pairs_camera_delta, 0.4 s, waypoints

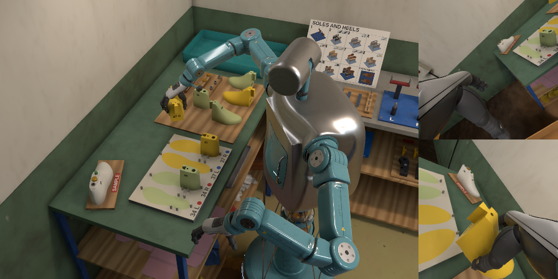R -156 -142 2050, 2 74 68, -98 15 -14, 66, tips 14 5 125, 21 83 126, 4 87 125. L 20 314 1357, 3 74 68, 96 18 -23, 96, tips 15 12 123, 21 -106 124, 4 -106 125. Base. Camera 2246, -3 -74 -67

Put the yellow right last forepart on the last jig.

R: position x=+24 y=+25 z=-30 rotation rx=-0.5 ry=-19.2 rz=-17.3 grip=-15 thumb thumb_x=+2 thumb_y=+40 thumb_z=-7 index index_x=-1 index_y=-24 index_z=-4 middle middle_x=+0 middle_y=-18 middle_z=-3 | L: position x=+0 y=+0 z=+0 thumb thumb_x=+0 thumb_y=+0 thumb_z=+0 index index_x=+0 index_y=+0 index_z=+0 middle middle_x=+0 middle_y=+0 middle_z=+0 | base forward=+0 left=+0 turn_left=+0.0
